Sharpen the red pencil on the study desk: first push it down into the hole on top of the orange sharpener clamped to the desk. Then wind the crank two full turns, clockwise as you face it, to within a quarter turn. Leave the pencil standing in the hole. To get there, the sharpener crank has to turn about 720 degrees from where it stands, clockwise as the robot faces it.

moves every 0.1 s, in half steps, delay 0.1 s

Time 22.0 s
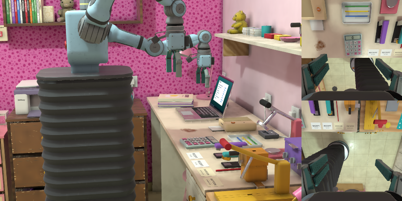C512 R518564667500600500511500401120e476468648 L561598804500600500510500401120e502550798

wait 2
R503496495502500498500
R508490488501498496500
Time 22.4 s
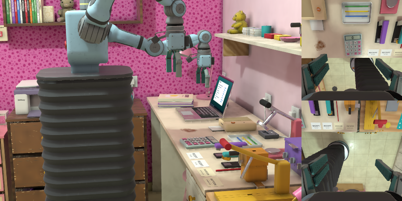C512 R518564667500600500511500401120e476468648 L561598804500600500510500401120e502550798

R515484479503498493500
R519478470503496491500
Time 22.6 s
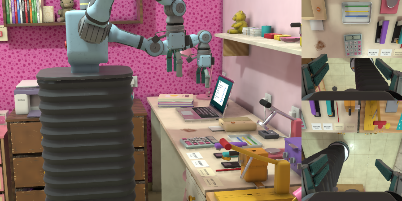C512 R519563666501600501511501401120e474469646 L561598804500600500510500401120e502550798

R522474464504496489500
R525470455504496485500
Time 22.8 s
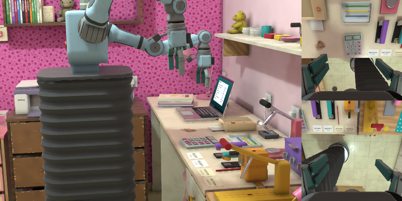C512 R521561663505600503512502401120e472471641 L561598804500600500510500401120e502550798

R526470447503496483500
R526472437505496483500
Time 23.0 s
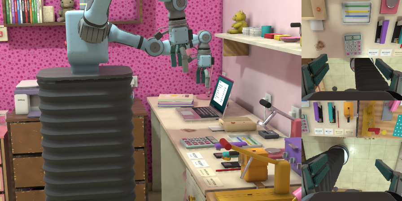C512 R523558658510599506514504401120e467474635 L561598804500600500510500401120e502550798

R525478431505498483500
R522486427506498485500
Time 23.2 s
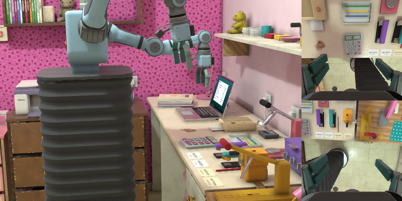C512 R526554652516598509516506402120e462482627 L561598804500600500510500401120e502549798

R520496428506500485500
R519510434506500487500
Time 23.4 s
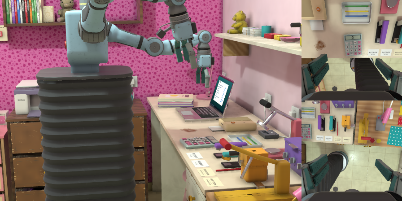C512 R529552644522597513518509402120e458492620 L561598804500600500510500401120e502549798

R519526442509500490500
R521542458512498496500e518630487
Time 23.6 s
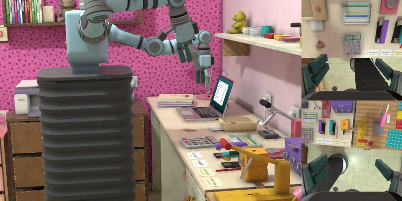C512 R531553637527595517519512402120e457505615 L561598804500600500510500401120e502550798

R529556479512498498500e535622504
R540568497514502500500
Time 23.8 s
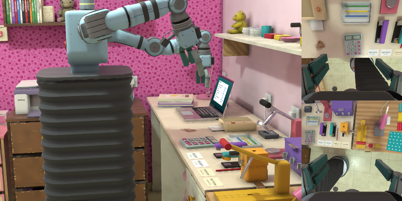C512 R533557632530593523520517404120e459520613 L561598804500600500510500401120e502549798

R556576519514508502500
R574578540513514504500
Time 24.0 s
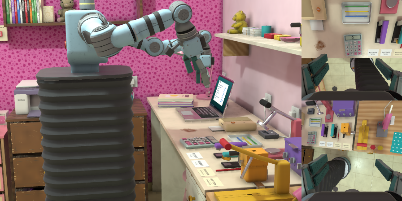C512 R537564631530591528521523405120e464533615 L561598804500600500510500401120e502550798

R587574560511522506500
R593570582510526509500
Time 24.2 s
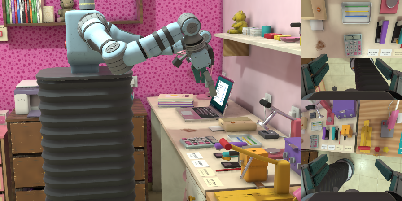C512 R544572634530590533516529406120e473546621 L561597803500600500510500401120e502550798

R591562604508524511500
R583548622504520512500
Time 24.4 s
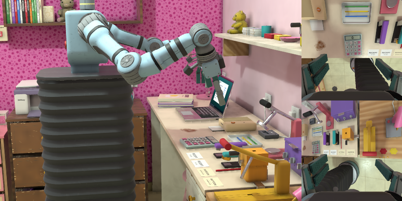C512 R554580642529589535507535406120e484555631 L561598803500600500510500401120e502550798

R571534632498514514500
R557524632494508515500
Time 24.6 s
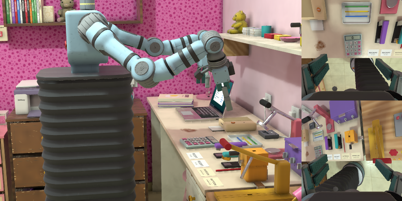C512 R563586655526590536499537407120e494559644 L561598804500600500510500401120e502550798

R542518631488500514500
R526512621480492514500
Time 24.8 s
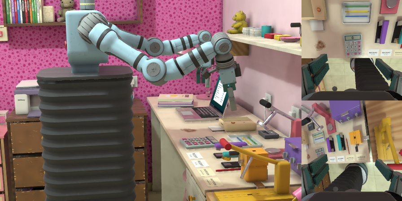C512 R570589669521592534493536407120e503559657 L561598804500600500510500401120e502550798

R512506609474486513500
R501502593474484513500
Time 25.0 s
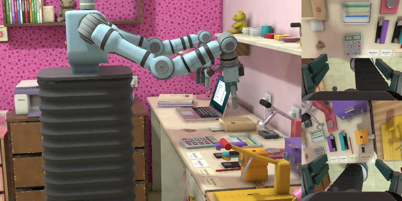C512 R573591682515595528494529405120e508557670 L561598804500600500510500401120e502550798

R493498580473480511500
R490492562475480508500
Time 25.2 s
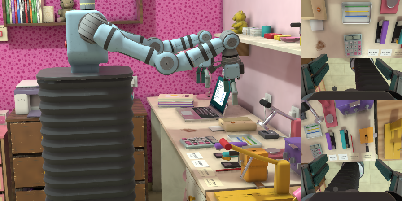C512 R573591692508598519499519402120e512554681 L561598804500600500510500401120e502550798

R490490550477482508500
R490490536481486505500
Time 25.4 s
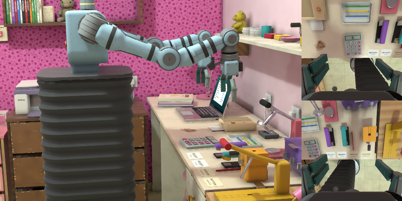C512 R572591699504599510506510401120e513551689 L561598804500600500510500401120e502550798

R492492524486490502500
R496494513494494501500
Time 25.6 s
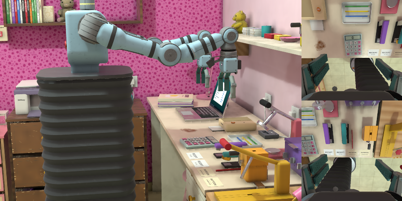C512 R571590703501600503511503401120e513548694 L561598804500600500510500401120e502550798

hold
hold
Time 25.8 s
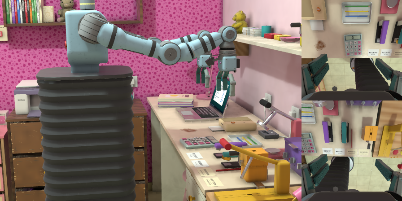C512 R571589705500600500514500401120e513547696 L561598804500600500510500401120e502550798

R498504498500500500460 L500496500
R498520498500500500460 L506486501500500498500
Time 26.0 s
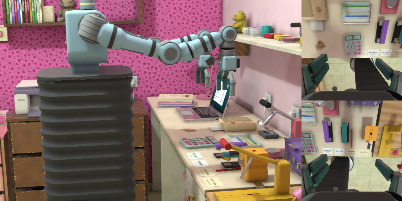C512 R571589705500600500514500401120e513547696 L561598804500600500510500401120e502550798

R498536500500500500460 L514472502501500494500
R498540500500502500460 L523456502502500489500
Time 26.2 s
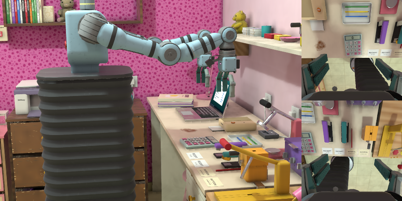C512 R571591705500600500514500401111e513548696 L562596804500600500510500401120e502549798

R500534500500502500460 L529444501502500488500
R500520498500500500460 L525450502500500490500
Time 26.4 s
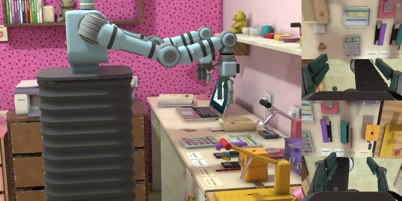C512 R571595705500600500513500401073e512550696 L564592804504600500510500401120e503547798

R498506498500500500468 L518462501501500492500
L509480503
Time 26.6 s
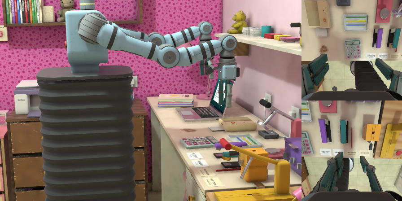C512 R571598705499600500513500401038e512550696 L567586804508600501510500401120e504543798

R500498502 L502494502
hold
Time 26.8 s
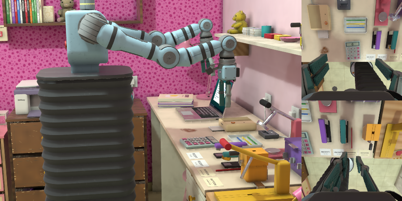C512 R570598705500600500513500401024e512551696 L568584804510600501510500401120e504542798

hold
hold
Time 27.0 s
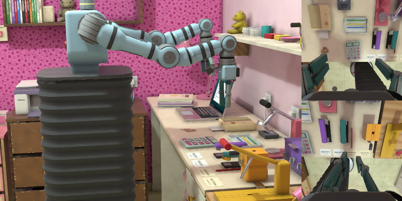C512 R571598705500600500513500401024e512550696 L568584805510599501510500401120e504542798

R500502498 L500502498
R500510498e498512498 L500508498e500512500
R498520500e498524500 L498518500e500522500
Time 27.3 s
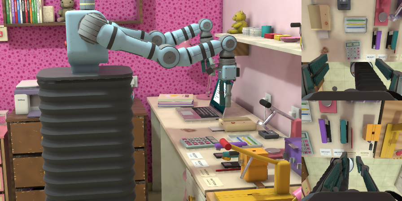C512 R571598705500600500513500401024e512551696 L568584804510599501510500401120e504542798

R498530500e500534500 L498530500e500534500
R502536500e500538500 L500536500e500540500
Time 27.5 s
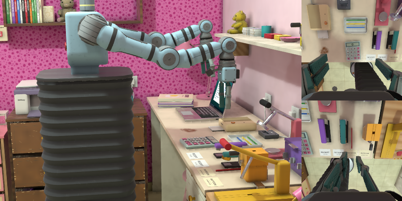C512 R570600705500600500513500401024e512553696 L568586804510599501510500401120e504544798

R502546500e500546500 L500548500e500548500
R500554500e498552500 L500556500e498552500
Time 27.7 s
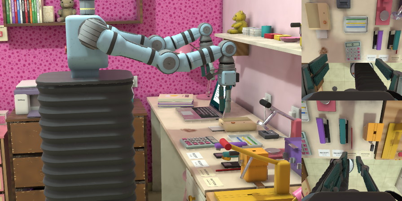C512 R570604705500600500513500401024e512557696 L568590804510599501510500401120e504548798

R500556500e498552500 L500556500e498552500
R500550500e498550500 L500550500e498550500
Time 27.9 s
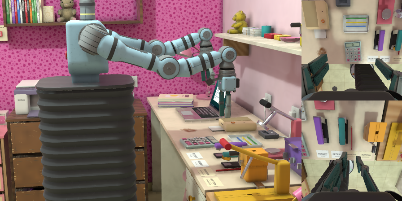C512 R571610705500600500513500401024e512562696 L568596804510599501510500401120e504554798

R500544500e500548500 L500544500e500546500
R498546500e500548500 L500546500e500546500
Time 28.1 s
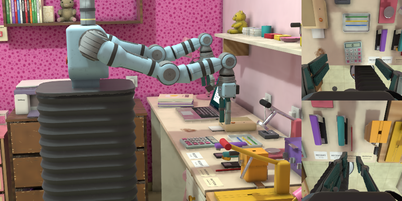C512 R571616705500600500513500401024e512568696 L568602804510599501510500401120e504559798

R500546500e500548500 L500546500e500548500
R500544500e500546500 L500544500e500548500
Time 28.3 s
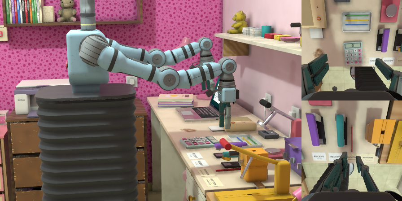C512 R570621705500600500513500401024e512573696 L568607804510599501510500401120e504564798

R500544500e500546500 L500544500e500548500
R500544500e500546500 L500544500e500546500
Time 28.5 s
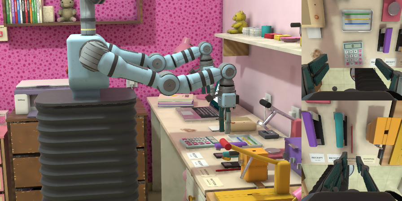C512 R571626705500600500513500401024e512578696 L568612804510599501510500401120e504569798

R500544500e500546500 L500544500e500546500
R500544500e498546500 L498544500e500546500
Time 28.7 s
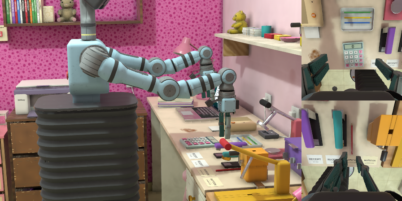C512 R571631705500600500513500401024e512583696 L568617804510599501510500401120e504574798

R500546500e498548500 L498546500e498548500
R500546500e498546500 L500546500e500546500
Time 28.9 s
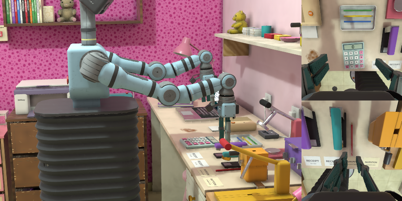C512 R571636705500600500513500401024e512588696 L568622804510599501510500401120e504579798

R500544500e500546500 L500544500e500544500
R500542500e500546500 L500542500e500544500
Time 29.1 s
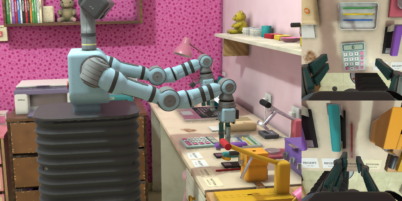C512 R571641705500600500513500401024e512593696 L568627804510599501510500401120e504584798

R498544500e498546500 L500544500e500546500
R498544500e500546500 L500544500e500546500
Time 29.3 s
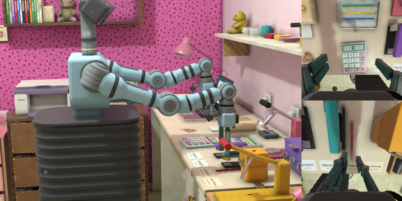C512 R571645705500600500513500401024e512597696 L568632804510599501510500401120e504589798

R500538500e500544500 L500538500e500544500
R500528500e500538500 L500528500e500536500
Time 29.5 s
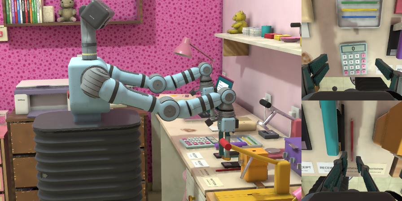C512 R570650705500600500513500401024e512603696 L568636804510599501510500401120e504594798

R500518500e500524500 L500518500e498522500
R500510500 L500508500
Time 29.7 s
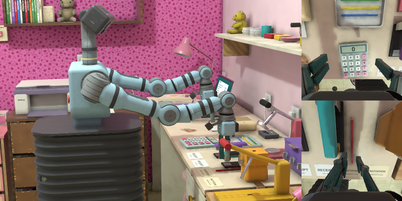C512 R571653705500600500513500401024e512607696 L568640805510599501510500401120e504598798

hold
hold
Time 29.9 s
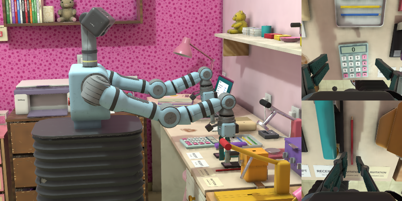C512 R571654705500600500513500401024e512608696 L568641805510599501510500401120e505599798

hold
hold
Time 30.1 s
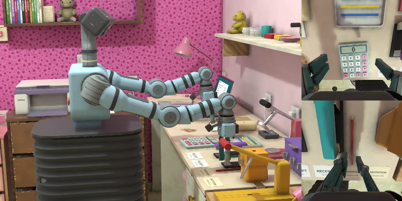C512 R571655705500600500513500401024e512607696 L568641805510599501510500401120e505599798

R498520498500500500493
R496536499
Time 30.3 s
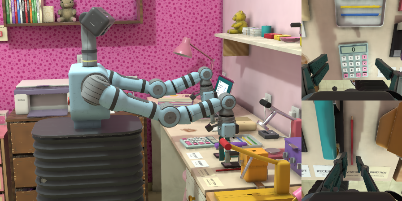C512 R571655705500600500513500401024e512607696 L568641805510599501510500401120e505599798

R498536498
R498530498
